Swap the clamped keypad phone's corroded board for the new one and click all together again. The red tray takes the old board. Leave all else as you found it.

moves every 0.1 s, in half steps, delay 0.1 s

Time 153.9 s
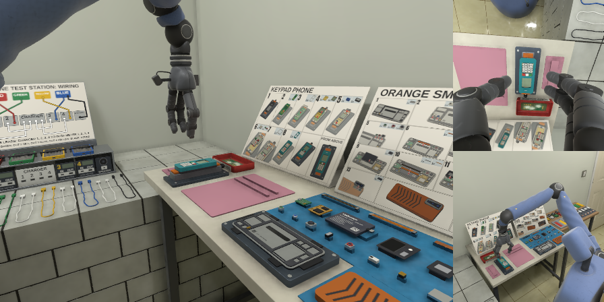C515 R469536461499600502450497587066t500455676i515543678m485544678e506427358

done
